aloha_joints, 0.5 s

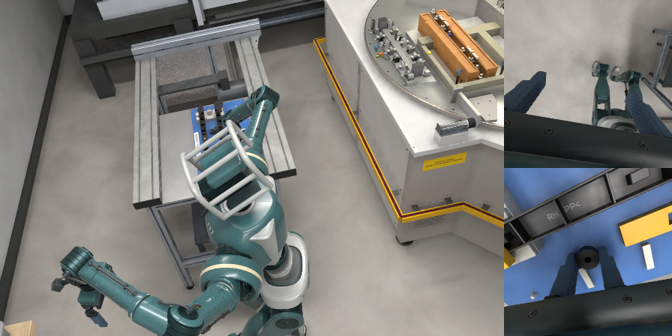R joints 48 112 -95 91 -71 47 -32, 159 -650 26, -1 0 -100, 5 -100 0, 29. L joints -10 133 35 97 136 -101 29, 366 317 447, 0 0 -100, 0 -100 0, 110. Torso joints 384. Base. Camera -219 858 1560, 15 -67 -73, -99 -7 -14
[-0.171, 2.329, 0.607, 1.691, 2.371, -1.757, 0.508, 1.00, 0.840, 1.958, -1.654, 1.589, -1.246, 0.829, -0.561, 0.26, 0.384, 0.000, 0.000, 0.000]

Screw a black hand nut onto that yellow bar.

[-0.172, 2.329, 0.607, 1.692, 2.370, -1.756, 0.508, 1.00, 0.881, 2.006, -1.616, 1.630, -1.279, 0.901, -0.600, 0.17, 0.384, 0.000, 0.000, 0.000]
